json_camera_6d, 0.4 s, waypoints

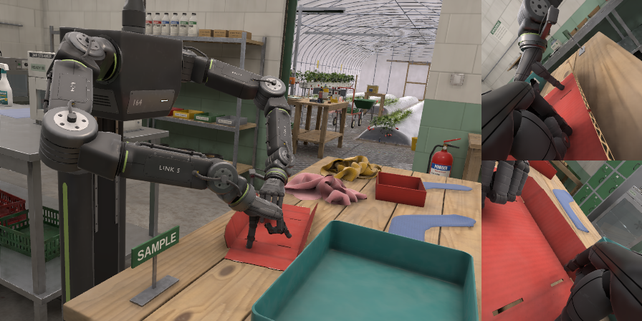R 65 178 891, 12 95 28, 96 -19 21, 59, tips 8 -10 103, 12 87 105, 5 37 63, -8 34 56, -18 33 50. L 59 154 1033, -16 97 -18, 18 21 96, 0, tips 18 -37 68, 14 -45 106, 5 -36 62, -8 -34 56, -19 -32 50. Base. Camera 394, 8 -97 -23
{"right": {"position": [0.065, 0.178, 0.891], "rotation": [-0.256, -0.238, 0.937, 0.959, -0.187, 0.214], "gripper": 0.059, "thumb": [0.008, -0.010, 0.103], "index": [0.012, 0.087, 0.105], "middle": [0.005, 0.037, 0.063], "ring": [-0.008, 0.034, 0.056], "little": [-0.018, 0.033, 0.050]}, "left": {"position": [0.059, 0.154, 1.033], "rotation": [-0.971, -0.122, 0.205, 0.177, 0.207, 0.962], "gripper": 0.000, "thumb": [0.018, -0.037, 0.068], "index": [0.014, -0.045, 0.106], "middle": [0.005, -0.036, 0.062], "ring": [-0.008, -0.034, 0.056], "little": [-0.019, -0.032, 0.050]}, "base": [0.000, 0.000, 0.000]}

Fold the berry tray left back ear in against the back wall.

{"right": {"position": [0.037, 0.174, 0.915], "rotation": [-0.253, -0.243, 0.936, 0.959, -0.191, 0.209], "gripper": 0.059, "thumb": [0.018, -0.011, 0.103], "index": [0.012, 0.089, 0.104], "middle": [0.005, 0.037, 0.062], "ring": [-0.009, 0.034, 0.056], "little": [-0.018, 0.033, 0.050]}, "left": {"position": [0.051, 0.151, 1.052], "rotation": [-0.971, -0.124, 0.205, 0.177, 0.203, 0.963], "gripper": 0.000, "thumb": [0.018, -0.037, 0.067], "index": [0.015, -0.038, 0.104], "middle": [0.005, -0.036, 0.062], "ring": [-0.009, -0.033, 0.056], "little": [-0.019, -0.032, 0.050]}, "base": [0.000, 0.000, 0.000]}
